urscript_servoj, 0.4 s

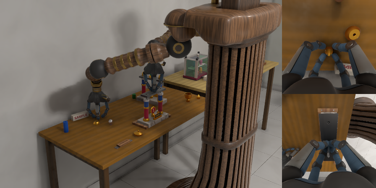R joints 27 83 -100 130 77 -87 -32, 444 1 950, 0 -1 -100, -71 70 -1, 0, tips 0 -10 179, 9 -1 179, 0 9 178, -10 -1 178. L joints 34 73 -108 73 77 -68 -1, 760 212 739, 0 0 -100, -71 71 0, 39, tips 0 29 179, 29 0 179, 0 -29 179, -29 0 179. Torso joints 353. Base. Camera -878 1619 1713, 62 -70 -36, -75 -66 -1
servoj([0.4711, 1.4461, -1.7512, 2.2619, 1.3520, -1.5252, -0.5531]) # right
rq_move(255) # right
set_thumb([0.000, -0.010, 0.179]) # right
set_index([0.009, -0.001, 0.179]) # right
set_middle([0.000, 0.009, 0.178]) # right
set_ring([-0.010, -0.001, 0.178]) # right
servoj([0.5965, 1.2656, -1.8790, 1.2720, 1.3470, -1.1935, -0.0179]) # left
rq_move(205) # left
set_thumb([0.000, 0.029, 0.179]) # left
set_index([0.029, 0.000, 0.179]) # left
set_middle([0.000, -0.029, 0.179]) # left
set_ring([-0.029, 0.000, 0.179]) # left
set_torso([0.353])
set_base([0.000, 0.000, 0.0000])

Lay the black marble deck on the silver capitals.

servoj([0.4700, 1.4355, -1.7651, 2.2563, 1.3352, -1.5203, -0.5547]) # right
set_thumb([0.000, 0.012, 0.164]) # right
set_index([-0.022, -0.003, 0.155]) # right
set_middle([0.001, -0.021, 0.156]) # right
set_ring([0.019, -0.003, 0.157]) # right
servoj([0.5974, 1.2660, -1.8790, 1.2735, 1.3462, -1.1929, -0.0170]) # left
set_base([0.000, 0.000, 0.0001])
